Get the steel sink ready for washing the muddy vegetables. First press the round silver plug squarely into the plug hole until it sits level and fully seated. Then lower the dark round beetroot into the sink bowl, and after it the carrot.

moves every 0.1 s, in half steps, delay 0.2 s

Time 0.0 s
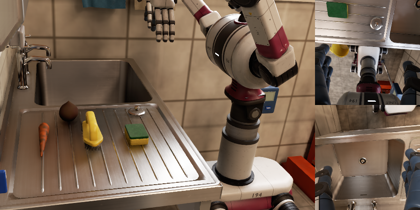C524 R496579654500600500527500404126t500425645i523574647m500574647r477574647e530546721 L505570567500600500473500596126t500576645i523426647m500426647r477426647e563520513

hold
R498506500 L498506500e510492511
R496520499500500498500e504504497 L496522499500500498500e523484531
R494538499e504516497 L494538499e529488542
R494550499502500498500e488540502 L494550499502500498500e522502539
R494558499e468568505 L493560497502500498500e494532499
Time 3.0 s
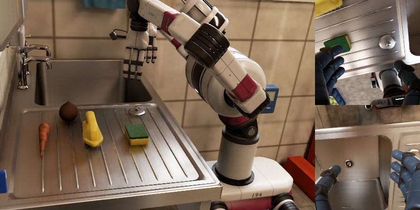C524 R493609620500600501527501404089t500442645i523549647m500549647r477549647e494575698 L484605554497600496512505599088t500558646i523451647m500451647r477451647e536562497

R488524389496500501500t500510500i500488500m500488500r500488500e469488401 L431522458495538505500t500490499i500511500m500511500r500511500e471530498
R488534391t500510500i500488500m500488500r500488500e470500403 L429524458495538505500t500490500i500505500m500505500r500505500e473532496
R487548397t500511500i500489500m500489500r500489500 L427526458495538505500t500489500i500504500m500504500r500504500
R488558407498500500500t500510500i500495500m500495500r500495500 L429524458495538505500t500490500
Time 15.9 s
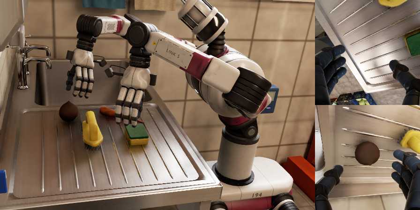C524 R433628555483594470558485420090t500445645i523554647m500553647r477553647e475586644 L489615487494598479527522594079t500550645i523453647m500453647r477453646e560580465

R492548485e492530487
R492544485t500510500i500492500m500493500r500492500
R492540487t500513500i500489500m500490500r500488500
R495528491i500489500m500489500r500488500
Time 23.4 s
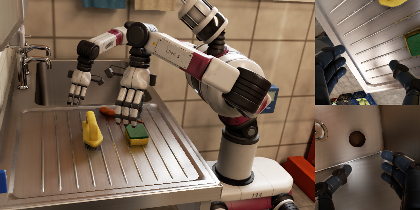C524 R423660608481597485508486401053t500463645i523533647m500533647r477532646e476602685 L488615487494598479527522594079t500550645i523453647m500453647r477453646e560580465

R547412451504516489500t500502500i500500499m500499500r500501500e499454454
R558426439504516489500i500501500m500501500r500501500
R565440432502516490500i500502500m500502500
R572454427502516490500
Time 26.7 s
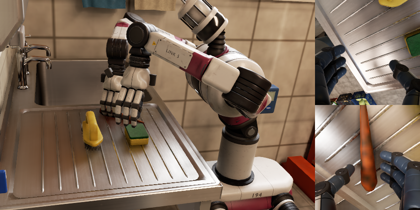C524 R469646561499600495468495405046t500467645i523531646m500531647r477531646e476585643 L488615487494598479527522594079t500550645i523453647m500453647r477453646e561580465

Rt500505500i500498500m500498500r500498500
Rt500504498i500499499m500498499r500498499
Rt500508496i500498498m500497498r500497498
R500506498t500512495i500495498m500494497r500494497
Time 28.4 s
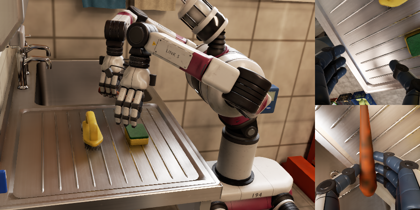C524 R465632574499600495468495405020t500480644i523517646m500518646r477519646e478579656 L488615487494598479527522594079t500550645i523453647m500453647r477453646e561580465

R469522604e511522589
R472540595e510534583
R474560585
R478580570
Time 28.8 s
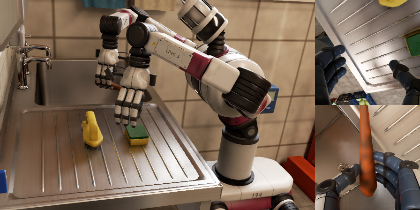C524 R458634597499600494468494405020t500480644i523517646m500518646r477519646e479582677 L488615487494598479527522594079t500550645i523453647m500453647r477453646e561580465

R484592555
R490600540
R492604529e498550525
R493608521e494554517
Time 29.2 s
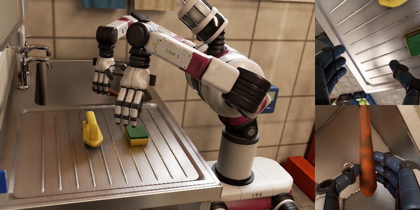C524 R453650612499600495468495405020t500480644i523517646m500518646r477519646e481591690 L488615487494598479527522594079t500550645i523453647m500453647r477453646e561580465

R495610519e496548513
R496608517e495546507
R498608514e495546505
R496608515e494548501
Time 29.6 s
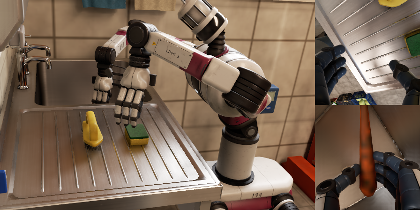C524 R451673618500600495468495405020t500480644i523517646m500518646r477519646e480602694 L488615487494598479527522594079t500550645i523453647m500453647r477453646e561580465

R496602515e496544499
R498584512e498536498
R497562508e498528498
R499534506
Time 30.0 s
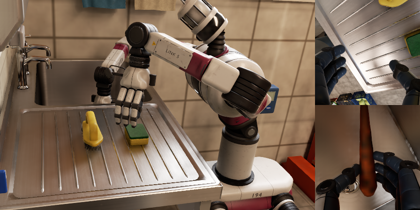C524 R451696621500600495468496405020t500480644i523517646m500518646r477519646e479612694 L488615487494598479527522594079t500550645i523453647m500453647r477453646e561580465

hold
R500498500
hold
hold
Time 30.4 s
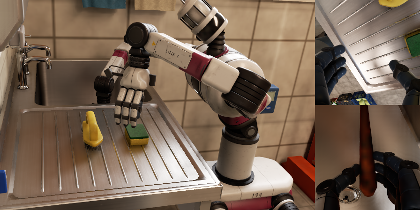C524 R450704622500600495468495405020t500480644i523517646m500518646r477519646e478616694 L488615487494598479527522594079t500550645i523453647m500453647r477453646e561580465

hold
hold
R502496500
hold
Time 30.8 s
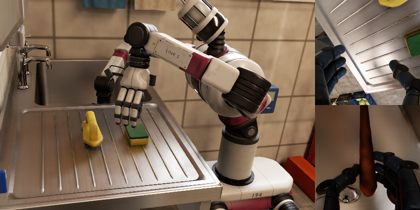C524 R450704622499600495468495405020t500480644i523517646m500518646r477519646e478616694 L488615487494598479527522594079t500550645i523453647m500453647r477453646e561580465

hold
hold
R498524498
R496548499
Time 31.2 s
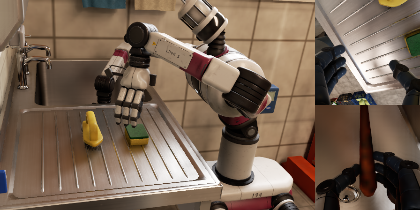C524 R451704622499600495468495405020t500480644i523517646m500518646r477519646e479616694 L489615487494598479527522594079t500550645i523453647m500453647r477453646e561580465

R496556501
R498548500
R500538500
R500530500t500507498i500497499m500495499r500495499
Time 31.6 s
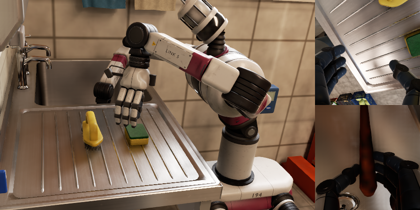C524 R450713622500600495468495405020t500480644i523517646m500518646r477519646e477619691 L488615487494598479527522594079t500550645i523453647m500453647r477453646e560580465

R500516500t500503500i500499500m500498500r500498500
Rt500499500i500501500m500501500r500501500
Rt500498500i500502500m500502500r500502500
Rt500496500i500503500m500503500r500503500
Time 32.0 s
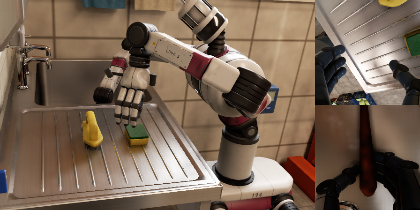C524 R450718622499600495468495405021t500480644i523518646m500518647r477519647e477622690 L489615487494598479527522594079t500550645i523453647m500453647r477453646e561580465

Rt500495500i500504500m500504500r500504500
Rt500486500i500512500m500512500r500511500
Rt500484500i500512500
Rt500483500r500508500
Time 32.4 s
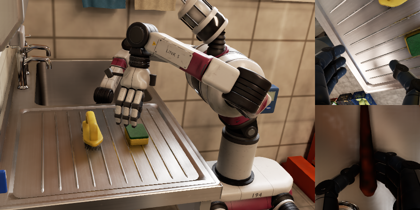C524 R450718622499600495468495405027t500477644i523521646m500522647r477523647e477622690 L489615487494598479527522594079t500550645i523453647m500453647r477453646e561580465

Rt500487500
Rt500490501
Rm500501500
Rt500496501
